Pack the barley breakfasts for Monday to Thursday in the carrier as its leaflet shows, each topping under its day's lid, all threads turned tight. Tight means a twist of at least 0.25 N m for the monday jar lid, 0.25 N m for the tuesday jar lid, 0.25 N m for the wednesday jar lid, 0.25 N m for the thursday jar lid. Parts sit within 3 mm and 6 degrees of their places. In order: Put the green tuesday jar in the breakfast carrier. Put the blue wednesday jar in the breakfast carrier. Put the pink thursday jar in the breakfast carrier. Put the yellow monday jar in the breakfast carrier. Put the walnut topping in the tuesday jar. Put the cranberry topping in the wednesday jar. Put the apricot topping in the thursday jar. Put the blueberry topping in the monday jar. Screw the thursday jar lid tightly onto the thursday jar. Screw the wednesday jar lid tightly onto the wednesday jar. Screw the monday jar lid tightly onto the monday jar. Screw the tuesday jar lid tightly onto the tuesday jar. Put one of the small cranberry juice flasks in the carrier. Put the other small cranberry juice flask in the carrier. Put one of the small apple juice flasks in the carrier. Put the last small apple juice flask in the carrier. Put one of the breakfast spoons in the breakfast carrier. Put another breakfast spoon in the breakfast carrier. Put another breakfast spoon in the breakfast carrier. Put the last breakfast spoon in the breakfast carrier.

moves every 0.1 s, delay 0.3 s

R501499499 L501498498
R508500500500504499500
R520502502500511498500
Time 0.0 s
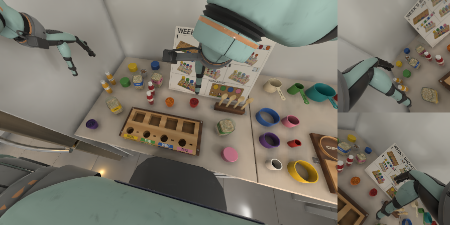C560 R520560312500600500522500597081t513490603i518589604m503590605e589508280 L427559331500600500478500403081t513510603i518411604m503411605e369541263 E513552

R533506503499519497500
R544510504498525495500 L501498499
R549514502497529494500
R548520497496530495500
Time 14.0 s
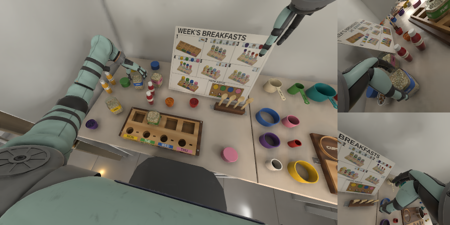C560 R564544323500600500575500566063t512501605i518577606m503577605e604495257 L452613368500600500400500495067t513500605i518421606m504419605e410584301 E513552

Li500499500
Lt500496500i500504500m500502500
Lt500490500i500510500m500508500
Lt500486500i500513500m500512500
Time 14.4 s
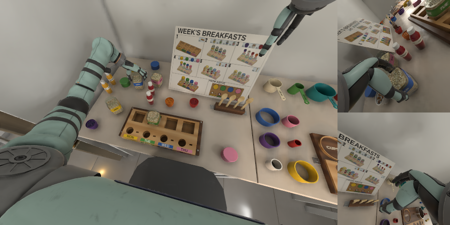C560 R564544323500600500575500566063t512501605i518577606m503577605e604495257 L452615368500600500400500494068t513500604i518420605m504420605e410585301 E513552

Lt500486500i500513500m500512500
Lt499500500i500505500m500512500
Lt500494500m500501500
Lt501479498i500512499m500503499
Lt502465493i499518497m500506498
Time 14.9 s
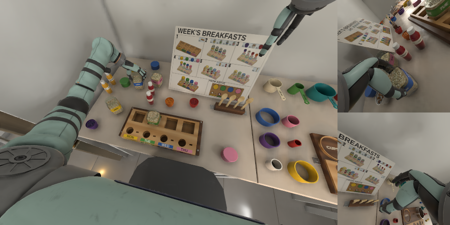C560 R564544323500600500575500566063t512501605i518577606m503577605e604495257 L452615368500600500400500494050t513492604i518430605m504429605e410585301 E513552

L500497499t503463491i499521496m500509498
L501486499500501500500t503464490i499523495m500511497
L502470498i500524495m500512497
L507454494500503500500
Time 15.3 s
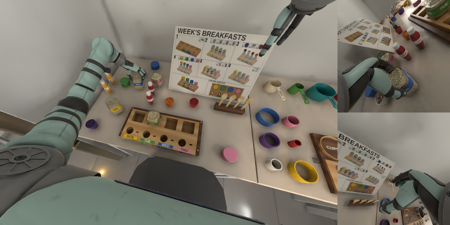C560 R564544323500600500575500566063t512501605i518577606m503577605e604495257 L452615368500600500400500494049t513492605i518431605m503430605e410585301 E513552

L514444490500504500500e499478512
L524445483500504500500e502480511
L533454477500505500500
L541466472500505500500
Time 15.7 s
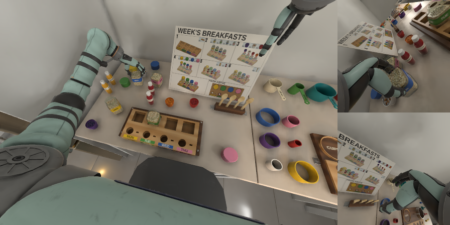C560 R564544323500600499575500566063t512501605i518577606m503577605e604495257 L453604367500600500400500497048t513491605i518431605m503430605e408579302 E513552

L547477468499505499500
L549486463499505499500
L547493460500504499500e516508505
L543498455500504499500e516512502
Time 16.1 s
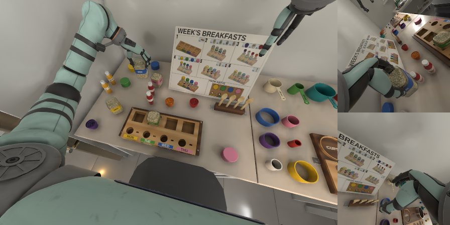C560 R564544323500600500575500566063t512501605i518577606m503577605e604495257 L466585358499600501400499504048t513491605i518431605m503430605e409572307 E513552

L538502451499505499500e513512500
L529507447499505499500e508515496
L521513443499505499500
L514519443499505500500
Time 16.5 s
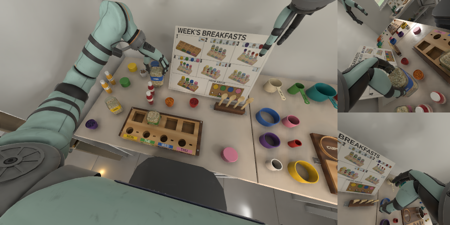C560 R564544323500600499575501566063t512501605i518577606m503577605e603495257 L487582341499600501401499510048t513491605i518431605m503430605e414574308 E513552

L509523445499505500500e500526484
L506525455499504499500e501529482
L504526467499504499500
L503522479t504465490
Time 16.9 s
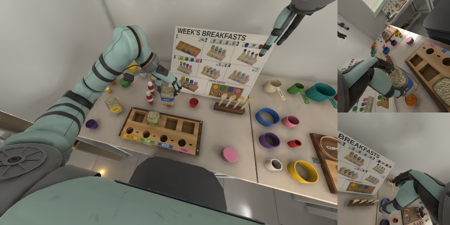C560 R564544323500600500575501566063t512501605i518577606m503577605e603495257 L496588318499600501402499517048t513491605i518431605m503430605e415582305 E513552

L501516490500502500500
L500510496
L500505498
hold
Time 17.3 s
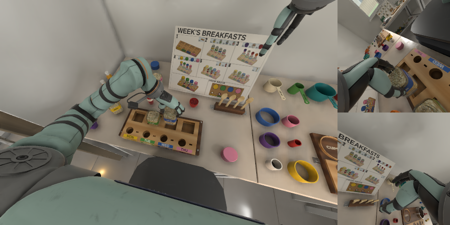C560 R564544323500600500575501566063t512501605i518577606m503577605e603495258 L499600303500600500403500522048t513491605i518431605m503430605e415593298 E513552

hold
L500498499
hold
hold
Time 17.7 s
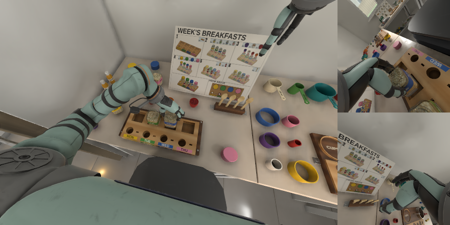C560 R564544323500600500575500566063t512501605i518577606m503577605e603495258 L499604302500600500403500524048t513491605i518431605m503430605e415595295 E513552

L499501499499500500500
L499504499499499500500
L499505499
L500506499
L500507499e503508492
L500508499
